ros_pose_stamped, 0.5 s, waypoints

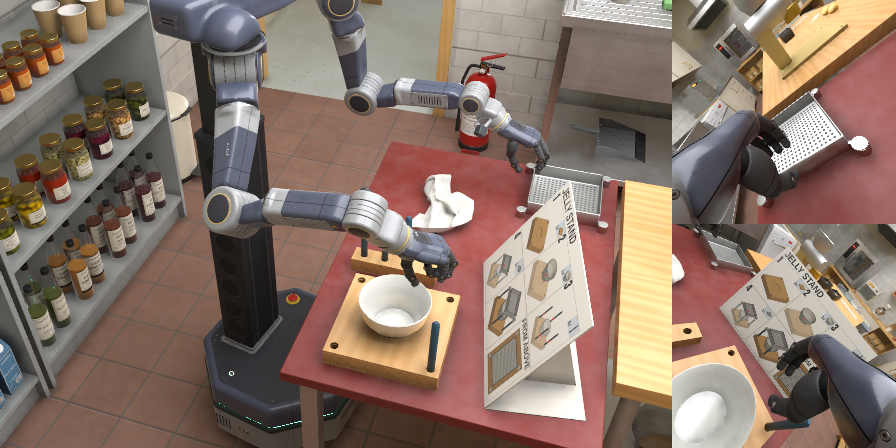R 569 -308 208, 9 6 -99, 71 70 10, 35, tips 15 22 124, 23 72 125, 6 72 125, -10 41 62, -21 39 57. L 593 315 84, 26 5 -97, -95 -18 -26, 32, tips 15 -23 124, 21 -71 125, 5 -70 125, -12 -71 121, -28 -73 109. Base. Camera 916 -1296 1205, -37 67 -64, 88 48 0
right_pose: {position: {x: 0.5686, y: -0.3078, z: 0.2078}, orientation: {x: 0.386, y: 0.921, z: 0.044, w: 0.028}}
right_gripper: {position: 0.0349}
right_thumb: {thumb_x: 0.0153, thumb_y: 0.0220, thumb_z: 0.1242}
right_index: {index_x: 0.0234, index_y: 0.0723, index_z: 0.1249}
right_middle: {middle_x: 0.0061, middle_y: 0.0715, middle_z: 0.1247}
right_ring: {ring_x: -0.0100, ring_y: 0.0408, ring_z: 0.0621}
right_little: {little_x: -0.0214, little_y: 0.0387, little_z: 0.0567}
left_pose: {position: {x: 0.5929, y: 0.3151, z: 0.0845}, orientation: {x: -0.764, y: 0.632, z: -0.085, w: 0.101}}
left_gripper: {position: 0.0321}
left_thumb: {thumb_x: 0.0148, thumb_y: -0.0233, thumb_z: 0.1242}
left_index: {index_x: 0.0210, index_y: -0.0706, index_z: 0.1253}
left_middle: {middle_x: 0.0046, middle_y: -0.0702, middle_z: 0.1250}
left_ring: {ring_x: -0.0124, ring_y: -0.0709, ring_z: 0.1214}
left_little: {little_x: -0.0276, little_y: -0.0729, little_z: 0.1094}
base: {forward: 0.0000, left: 0.0000, turn_left: 0.000}

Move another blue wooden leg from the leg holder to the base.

right_pose: {position: {x: 0.4606, y: -0.1455, z: 0.2015}, orientation: {x: 0.309, y: 0.949, z: 0.057, w: 0.018}}
right_gripper: {position: 0.0350}
right_thumb: {thumb_x: 0.0154, thumb_y: 0.0219, thumb_z: 0.1242}
right_index: {index_x: 0.0234, index_y: 0.0724, index_z: 0.1249}
right_middle: {middle_x: 0.0057, middle_y: 0.0725, middle_z: 0.1247}
right_ring: {ring_x: -0.0100, ring_y: 0.0407, ring_z: 0.0650}
right_little: {little_x: -0.0215, little_y: 0.0393, little_z: 0.0599}
left_pose: {position: {x: 0.5929, y: 0.3155, z: 0.0845}, orientation: {x: -0.764, y: 0.632, z: -0.085, w: 0.101}}
left_gripper: {position: 0.0318}
left_thumb: {thumb_x: 0.0149, thumb_y: -0.0237, thumb_z: 0.1241}
left_index: {index_x: 0.0210, index_y: -0.0711, index_z: 0.1255}
left_ring: {ring_x: -0.0123, ring_y: -0.0705, ring_z: 0.1214}
left_little: {little_x: -0.0276, little_y: -0.0724, little_z: 0.1093}
